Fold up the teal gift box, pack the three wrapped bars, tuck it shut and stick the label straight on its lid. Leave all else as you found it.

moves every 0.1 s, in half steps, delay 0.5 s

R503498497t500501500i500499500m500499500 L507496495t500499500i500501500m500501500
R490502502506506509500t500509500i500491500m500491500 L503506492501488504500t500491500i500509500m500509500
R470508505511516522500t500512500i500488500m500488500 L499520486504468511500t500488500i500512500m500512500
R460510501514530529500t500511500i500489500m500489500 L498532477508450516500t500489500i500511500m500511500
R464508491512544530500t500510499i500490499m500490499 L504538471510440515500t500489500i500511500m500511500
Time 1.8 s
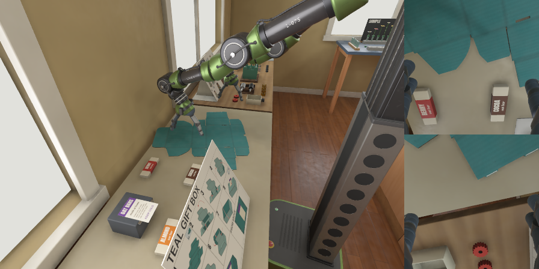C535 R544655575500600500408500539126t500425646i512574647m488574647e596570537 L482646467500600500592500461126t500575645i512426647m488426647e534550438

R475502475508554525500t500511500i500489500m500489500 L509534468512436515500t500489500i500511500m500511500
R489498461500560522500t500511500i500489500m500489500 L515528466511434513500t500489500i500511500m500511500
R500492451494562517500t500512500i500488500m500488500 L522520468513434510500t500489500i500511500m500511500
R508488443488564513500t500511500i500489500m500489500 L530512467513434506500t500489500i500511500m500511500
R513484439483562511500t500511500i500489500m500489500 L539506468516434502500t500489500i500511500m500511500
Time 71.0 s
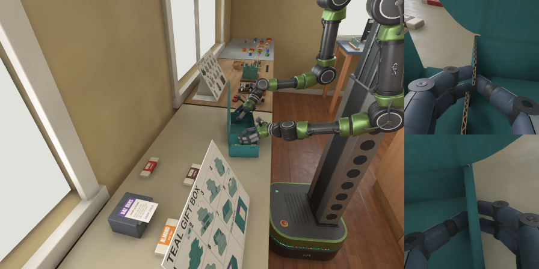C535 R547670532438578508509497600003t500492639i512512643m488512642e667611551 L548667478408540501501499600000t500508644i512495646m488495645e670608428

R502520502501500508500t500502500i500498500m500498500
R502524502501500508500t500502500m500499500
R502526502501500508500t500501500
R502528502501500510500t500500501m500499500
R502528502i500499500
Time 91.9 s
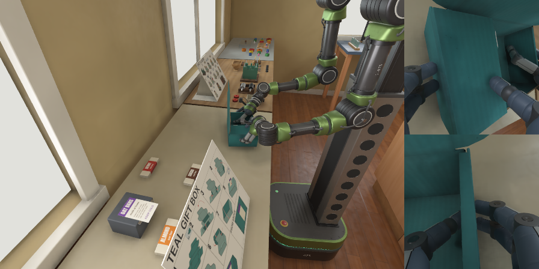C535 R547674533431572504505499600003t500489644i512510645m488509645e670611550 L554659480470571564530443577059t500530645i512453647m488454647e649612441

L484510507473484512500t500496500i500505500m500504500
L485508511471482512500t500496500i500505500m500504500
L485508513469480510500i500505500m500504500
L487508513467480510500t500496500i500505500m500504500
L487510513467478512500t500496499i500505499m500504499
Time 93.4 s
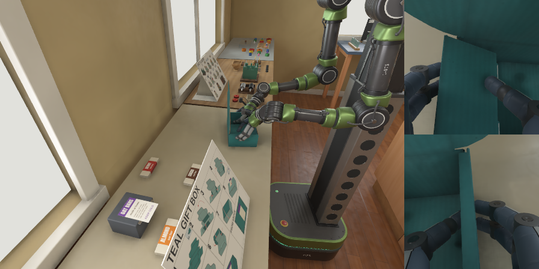C535 R547673533431572505506499600003t500489644i512509645m488509645e669611550 L546662483440580509508494600046t500525644i512460647m488462647e659611435

L485540489
L485540489488496497500t500489499i500514498m500514498
hold
Lt500487499i500516498m500515498
L487538489492498495500
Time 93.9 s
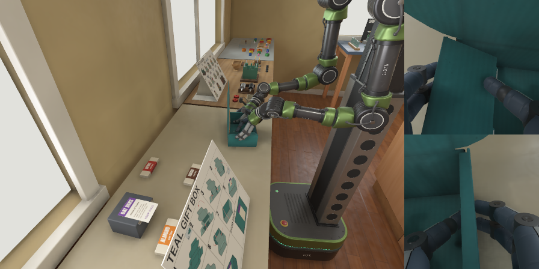C535 R547673533431572505506499600003t500489644i512510645m488509645e669611550 L546662484437578499501502600048t500523643i512457647m488458647e658611434

L495528484505510490500t500486498i500517498m500517498
L503518482523522484500
L513510479539534479500t500483497i500517498m500517498
L523502480547538479500t500480495i500515498m500515498
L525498482545536483500t500485496i500510499m500510499
L517492487537526490500t500493498i500508499m500508499
L510492493524516494500t500496500i500507499m500507499
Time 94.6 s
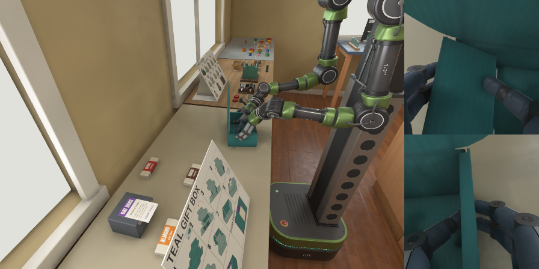C535 R547673533431572505506499600003t500489644i512510645m488509645e669611550 L545662484437578500502501600048t500523643i512458647m488458647e659611434

L506496498t500496500i500507499m500508499
Lt500495499i500507499
Lt500496499i500506499m500506499
Lt500499501i500503500m500504500
Lt500501502i500501500m500502500
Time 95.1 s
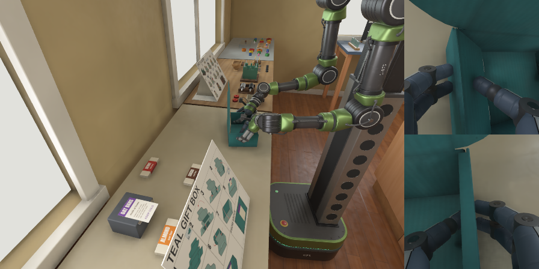C535 R547674533431572505505499600003t500489644i512510645m488509645e670611550 L549662480453578541524467591022t500510641i512471646m488471646e656612440

Lt500502502m500501500
Lt500503501i500499500m500500499
Lm500499500
L497504508490494501500i500499500
L493504514480488503500i500499500
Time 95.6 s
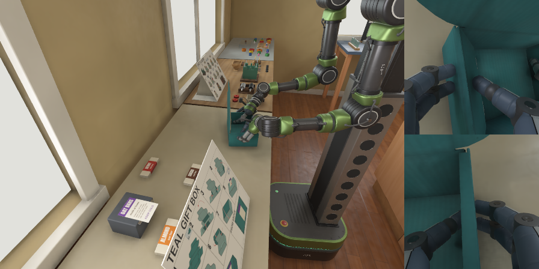C535 R547674533431572504505499600003t500489644i512510645m488509645e670611550 L550661480455577546527463589019t500509643i512473646m488474646e655612440

L493504514480488505500
L495502510486492505500
L495506508484490505500t500501500m500501500
L491510509478486507500
L487512511473482510500
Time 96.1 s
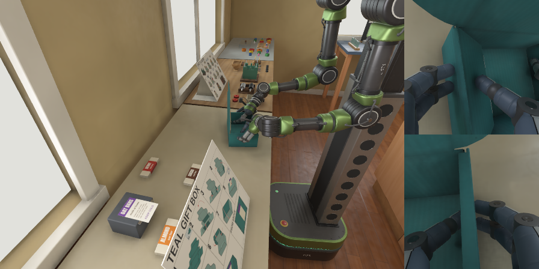C535 R547674533431572504505499600003t500489644i512509645m488509645e670611550 L550662480455577544526464590024t500513645i512472646m488472646e655612440

L485514511473480512500
L485514509473480512500
L487516509473480512500
L486516507475480510500
L486516507476482508500
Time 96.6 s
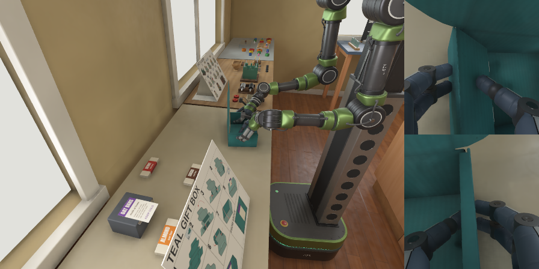C535 R547674533431572505506499600003t500489644i512510645m488509645e670611550 L548663482449581528519478596027t500514645i512470646m488470646e658611438

L490512505484488505500
hold
Li500501500
hold
hold
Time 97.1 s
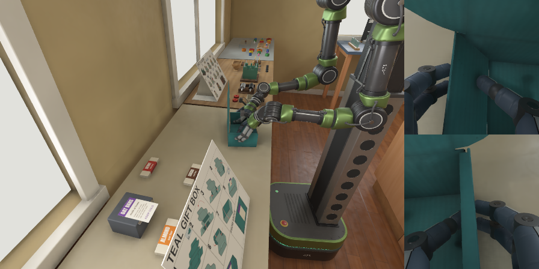C535 R547674533431572505506499600003t500489644i512510645m488509645e670611550 L545666483440580503505500600028t500515645i512470646m488470646e658611435

L498506496498498500500t500496499i500503500m500504499
L497510492t500487495i500511498m500512498
L499512490t500476488i500520495m500521494
L499512490t500477487i500519494m500521494
L501512492t500481489i500516496m500518495
L501514490502502500500t500479487i500516495m500518494
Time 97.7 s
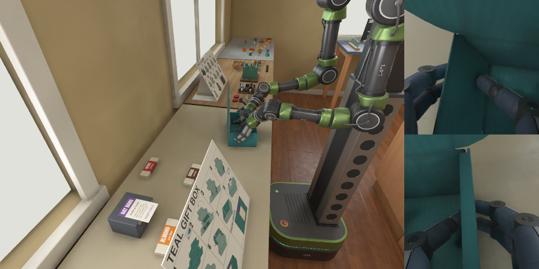C535 R547674533431572505506499600003t500490644i512510645m488509645e670611550 L544667483438578494499507600028t500515645i512470646m488470646e656611434

L501516490t500476485i500517495m500519494
L503518488504502500500t500475484i500518494m500519493
L503518488504502498500t500474484i500518495m500519494
L503518488506504498500
L505520490506504498500
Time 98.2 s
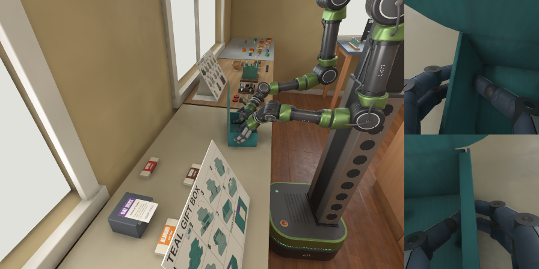C535 R547674533431572505506499600003t500489644i512510645m488509645e670611550 L543669481438578493498508600014t500508642i512477645m488477645e657611434

L505520492506504498500
L505520492
L506518494t500478486i500515494m500515495
hold
hold
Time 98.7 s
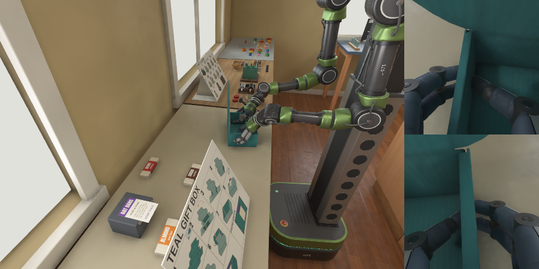C535 R547674533431572505506499600003t500489644i512510645m488509645e670611550 L543670480437578495500506600005t500505641i512483644m488483643e657611435

L506520494502504504500t500482490i500510497m500511497
L508522493505506510500t500487494i500506499m500507499
L508522493505504514500t500492497i500502500m500502500
L506524494503502512500t500494498i500500501m500501500
L504520494501500512500t500496499i500499500m500499500
L502518494501500510500t500496499i500497500m500498501
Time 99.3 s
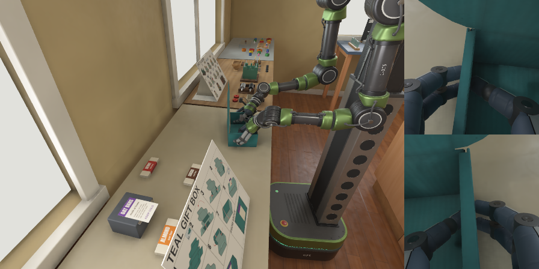C535 R547674533431572505506499600003t500489644i512510645m488509645e670611550 L543671479437578499502503600003t500504641i512485643m488484643e658611435

L502520494501500508500t500497499i500497500m500498501
L502522494t500498500i500497501m500498501
L504526494501502508500m500498501
L504528494t500498500i500498501
Lt500496499i500501500m500501500
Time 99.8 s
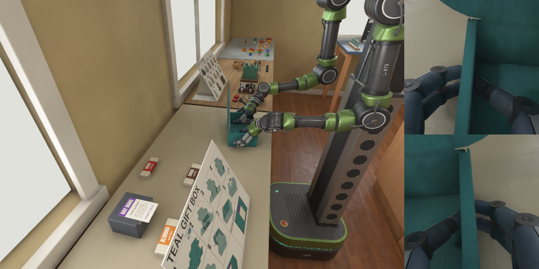C535 R547674533431572505506499600003t500489644i512510645m488509645e670611550 L544673479431573502504501600005t500506642i512483645m488483644e661611434

R498502498500500500500 L498502498500500500500m500501500
hold
hold
Lt500495499i500501500m500501500
Lt500495499
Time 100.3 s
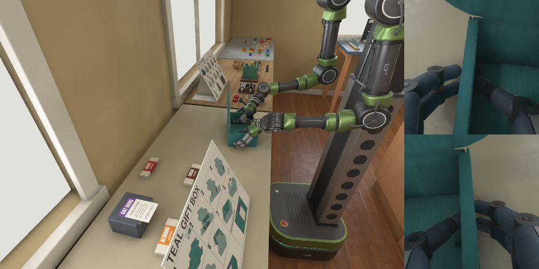C535 R547673533431572505506499600003t500489644i512509645m488509645e669611550 L544673479430571500503502600010t500507643i512479645m488480645e661610434

Li500501500
Rt500527484i500480490m500481490 L502502498502502504500t500495498i500501500m500501500
R502510500501498508500t500522488i500485493m500485493 L504506496504504506500i500501500
R504514500501498510500t500516493i500489496m500490496 L508510495505506510500
R504516500501498510500t500513494i500492497m500492497 L508514493505506510500i500501500
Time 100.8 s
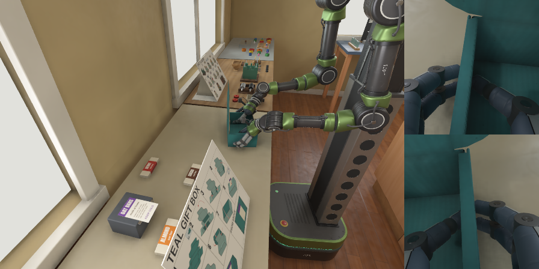C535 R547674533432573505506499600003t500489644i512509645m488509645e669611550 L543673479431573499502503600008t500506644i512481645m488481645e660611434

Rt500511496i500494498m500494498 L508520493503504510500t500496499m500502500
Rt500510496i500495498m500495498 L508522493
Rt500509497i500496499m500496499 L508524495503506510500
R504516500t500508497m500497499 L508526495t500495498i500502500
Rt500507497i500497499m500498499
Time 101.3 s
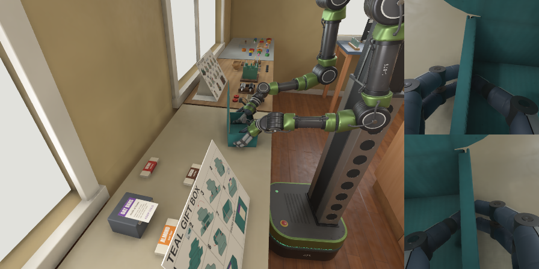C535 R547673533431572505506499600004t500489644i512510645m488509645e669611551 L543673479430571501503501600007t500505644i512481645m488482645e661610434

L510528493m500502499
Ri500497499 L509528491510502503500m500503499
Rt500506498i500498499m500498500
hold
hold
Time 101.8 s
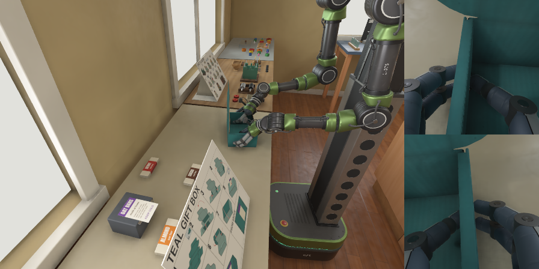C535 R547673533431572505506499600005t500488645i512510645m488510645e669611551 L543673479427568500504505600006t500505644i512481646m488482646e661610434

hold
L511534491
L511538491508502503500
L511540491
L511542489508502503500
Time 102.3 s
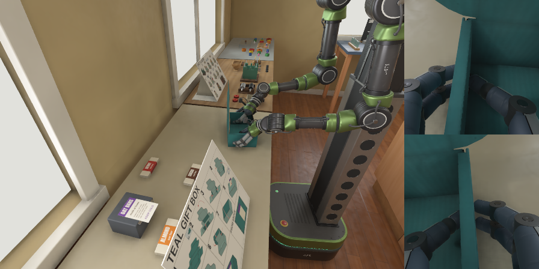C535 R547673533431572505506499600006t500488645i512510645m488510645e669611551 L543673479426567500504504600006t500504644i512481646m488481646e661610434

hold
hold
hold
hold
R502508498500498502500t500504499i500498500m500499500 L513532487508502493500i500504499m500504499
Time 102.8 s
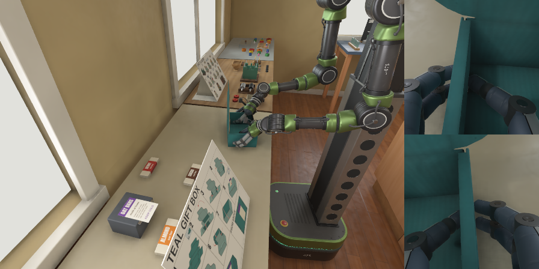C535 R547673533431572505506499600006t500488645i512510645m488510646e669611551 L543673480425566501505504600006t500503644i512480646m488480646e661610434

R500498500500500496500t500501500i500499500 L511524487507502490500t500499500i500501500m500501500
R498488500497500490500t500499500i500501500m500501500 L511514487507502488500t500501500i500499500m500499500
R496474504497498488500t500498500i500502500m500502500 L509502489509502487500t500502500i500497500m500497500
R498452504497498488500t500499499i500504500m500504500 L506490496511504487500t500503499i500496500m500496500
R502432504499498490500t500499499i500505500m500505500 L504480498507506488500t500504500i500495500m500494501
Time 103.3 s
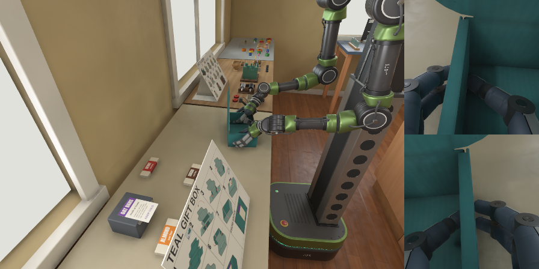C535 R547673533431572505506499600006t500488645i512510645m488510646e669611551 L543674480424565500504504600006t500502643i512479646m488479646e661610433

R508414505499500490500t500490499i500513500m500513500 L502468498505506488500t500523501i500488500m500486501
R515408515499498490500t500483499i500517501m500517501 L502456498503504488500t500533500i500481500m500480500
R533418544499490492500t500483499 L504438498501502488500t500539499i500476500m500475500
R553434577500482496500t500493500 L504422496501500488500t500522500i500484500m500484500
R569452600500476498500m500504500 L505412484501496488500t500509501i500494500m500493500
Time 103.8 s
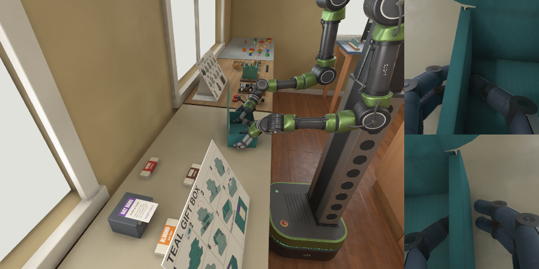C535 R547670533437578504506500600013t500482646i512512646m488512646e668611550 L544675478431572501503502600011t500505644i512477646m488478646e661611434

R575464607500472500500t500502501i500502500 L508414463503488486500i500502500m500502500
R566474596500476500500 L507432425507474484500i500504500m500504500
R553482577502480500500 L507456391509462483500
R533490546t500501500 L506472369511454483500
R515496521502494498500 L505480361511450481500
